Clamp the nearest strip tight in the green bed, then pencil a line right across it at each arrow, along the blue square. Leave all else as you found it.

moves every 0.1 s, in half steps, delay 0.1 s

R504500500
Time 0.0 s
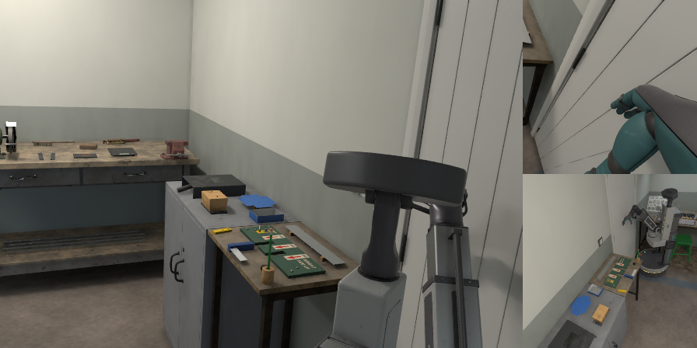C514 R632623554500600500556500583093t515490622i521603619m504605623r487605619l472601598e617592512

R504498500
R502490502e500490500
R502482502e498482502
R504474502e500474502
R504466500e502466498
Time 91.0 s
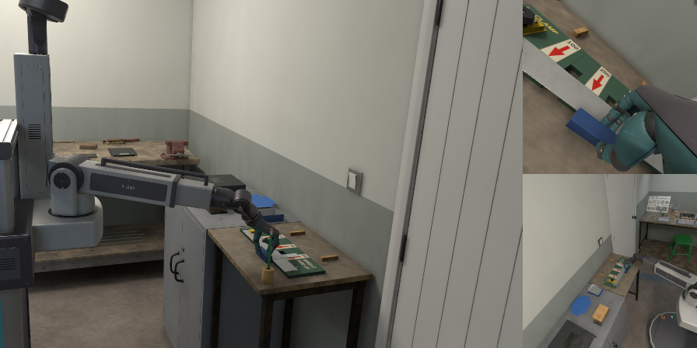C514 R520676665500600500592500539020t514528622i523563622m507563623r492529564l483531557e472624652

R504502502t501509497m500498499
Rt500503499i500500499m500499500r500500499
R506502501t500500499i500501500m500501500r500500499l500500499
Rt501500500r499500500l499500500
R504498502t500501500i500502500m500502500r499500500l500500501
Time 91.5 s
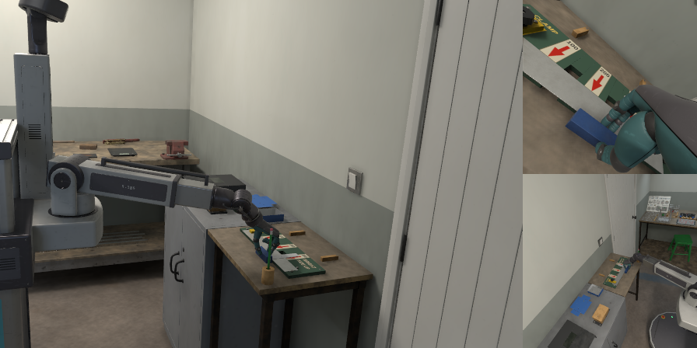C514 R521676665500600500592500539022t514525622i523563622m507563623r492529564l483531556e472624652

R502482500t500501500i500502500m500502500r500500501l501500501
R502464498t500501500i500503500m500503500r501500500l501500500
R497454492502508500500t500499499i500503500m500504500
R492456485506520499500t500499499i500503500m500505500r500500503l500500502
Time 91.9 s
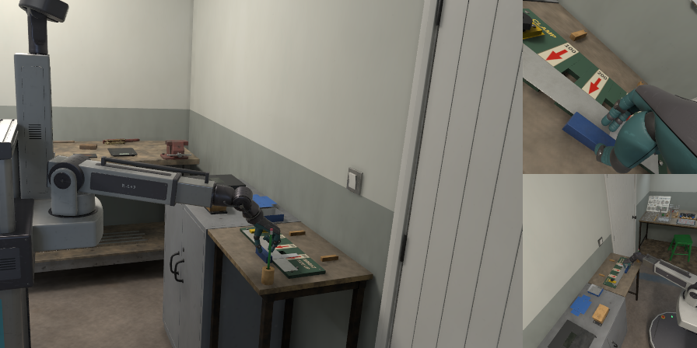C514 R521672665501600500592500539026t514525622i523566623m507565623r492529565l483531557e472621652

R485470467510540497500t501500500i500503500r499501506l500500508
R477480454516558494500l500499508
R473484448517566492500l500500506
R473486446517570492500t500501500r500501503
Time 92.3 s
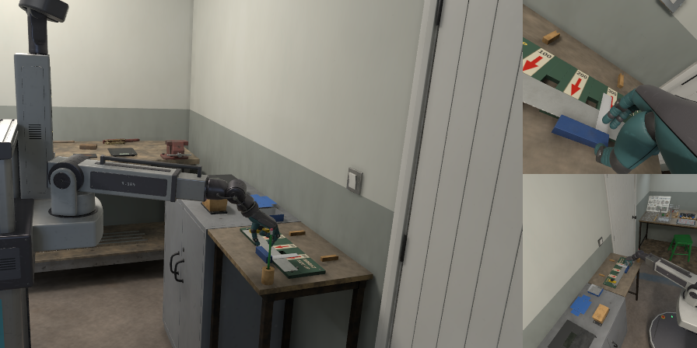C514 R518665659504600507599496513030t515524622i523569623m507570623r492529571l483531562e465616650

R475486446516570494500r500501503l500501502
R476486446516570494500r500501503l500501502
R478486446515570492500r500501503l500501502
R478488446517570492500r500501503l500501506
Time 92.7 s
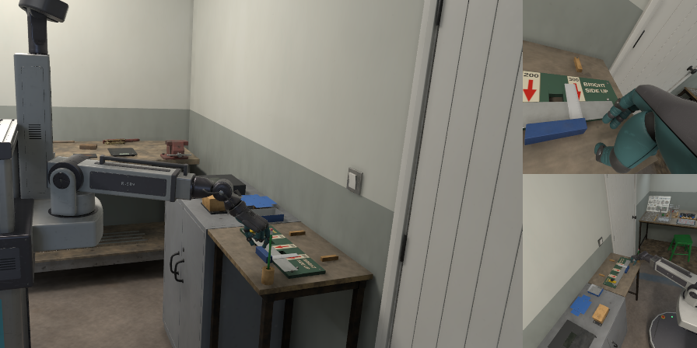C514 R513661648514598515592492462030t515525622i523569623m507570623r492530574l482531565e454615649

R476488446518570494500m499500500l500501505
R476488444516568494500l500501502
R484488439514560495500l500500501
R493490432512550497500l500500501
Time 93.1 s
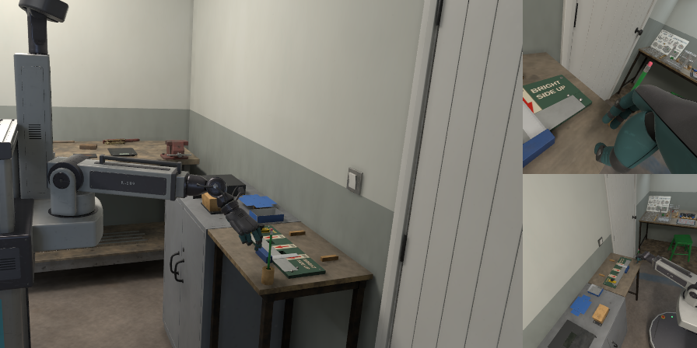C514 R508658637528594517562496422030t515525622i523570623m506570623r492532578l482532570e449613649

R510492421508534497500
R522496415502518500500
R525498427
R523500447
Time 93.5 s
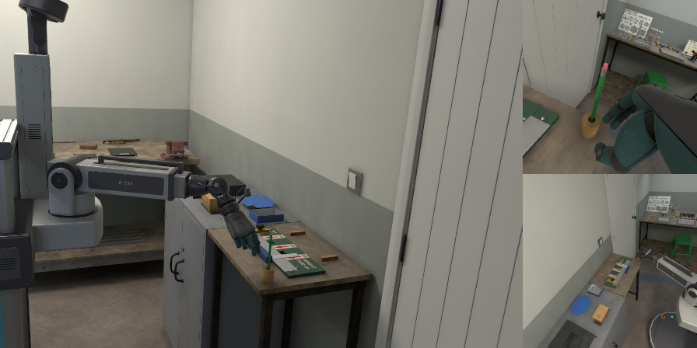C514 R509656621535593516540500408030t515525622i523570623m506570623r492532578l482532570e453612640

R513500473
hold
hold
hold
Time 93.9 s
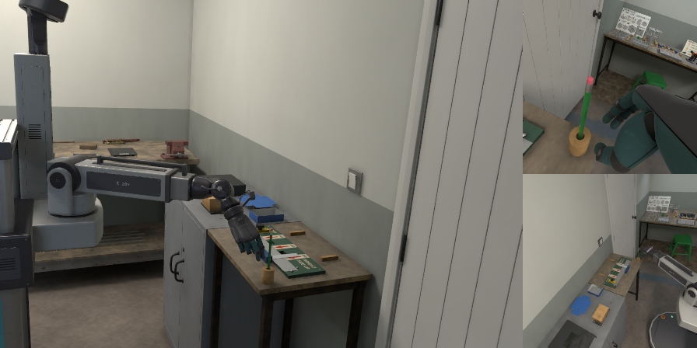C514 R512656613534593515540500408030t515525622i523570623m506570623r492532578l482532570e456611635

hold
hold
R502502502
hold
hold
R502500502
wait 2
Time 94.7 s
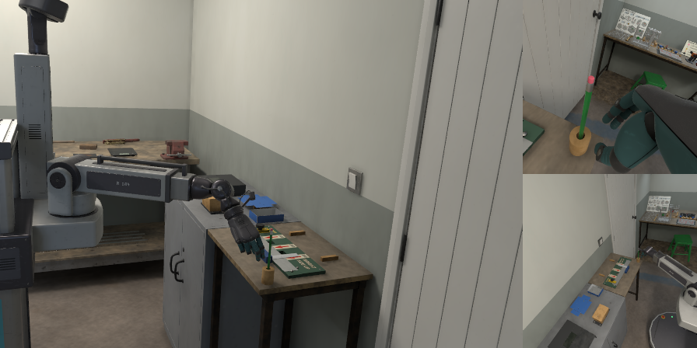C514 R512656614534593515540500408030t515525622i523570623m506570623r492532578l482532570e456612635

R519506508497502510500t500503500i500499500m500497500
R538510514492502519500i500498500
R550512519488500525500
R550514521488500525500t500504499i500501500m500498499
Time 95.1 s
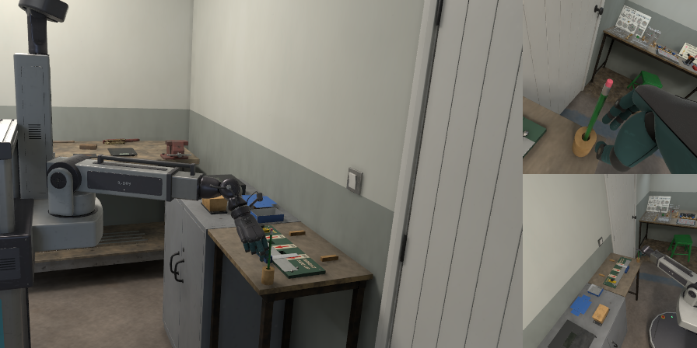C514 R516658615526596511539500408026t515527622i523568623m506568623r492532578l482532570e463611637

R542514518492500517500t501511497i500497500m500495499r500499497l501500498
R529514511495500509500t500500501i500499500m501500500r499500500l500500501
R515508507t500503500i500499500m500499500l500500501
Rt499494502m500503501r500500501
